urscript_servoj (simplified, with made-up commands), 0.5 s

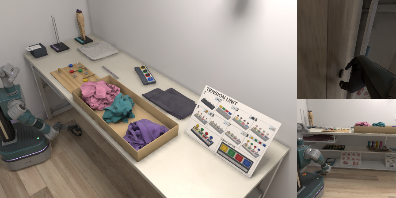R joints 33 5 -99 65 -29 -75 49, 480 35 22, 51 -64 -58, 78 63 -1, 23, tips 15 20 125, 15 74 126, 6 44 74, -10 40 66, -21 39 60. Torso joints 107. Base. Camera 366 -1907 1827, 33 73 -60, 91 -41 0
servoj([0.5825, 0.0913, -1.7322, 1.1339, -0.5008, -1.3116, 0.8567])
rq_move(193)
set_thumb([0.015, 0.020, 0.125])
set_index([0.015, 0.074, 0.126])
set_middle([0.006, 0.044, 0.074])
set_ring([-0.010, 0.040, 0.066])
set_little([-0.021, 0.039, 0.060])
set_torso([0.107])
set_base([0.000, 0.000, 0.0000])

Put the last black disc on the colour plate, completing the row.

servoj([0.5762, 0.0820, -1.7336, 1.1080, -0.5064, -1.2988, 0.8685])
rq_move(194)
set_index([0.015, 0.073, 0.126])
set_middle([0.006, 0.044, 0.073])
set_little([-0.021, 0.039, 0.059])
